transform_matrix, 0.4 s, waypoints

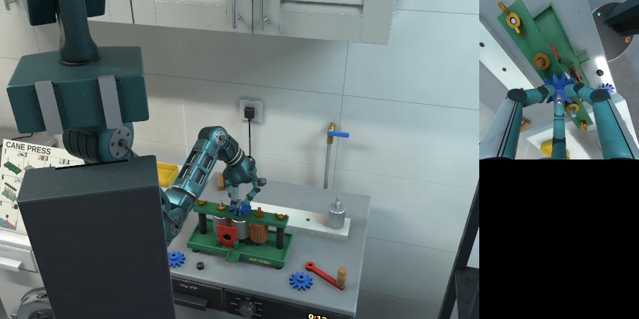R 373 -327 1027, 0 0 -100, -3 100 0, 19, tips 0 -17 151, 16 9 151, -16 9 151. Base. Camera -782 -110 1929, 83 -16 -54, -20 -98 -2
matrix: -1.000 -0.027 0.001 0.373 -0.027 1.000 -0.002 -0.327 -0.001 -0.002 -1.000 1.027; gripper: 0.019; thumb: 0.000 -0.017 0.151; index: 0.016 0.009 0.151; middle: -0.016 0.009 0.151
base: 0.000 0.000 0.000

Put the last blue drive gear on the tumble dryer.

matrix: -1.000 -0.027 0.002 0.371 -0.027 1.000 -0.002 -0.318 -0.002 -0.002 -1.000 1.085; gripper: 0.005; thumb: 0.000 -0.003 0.144; index: 0.000 -0.001 0.141; middle: 0.001 -0.002 0.141
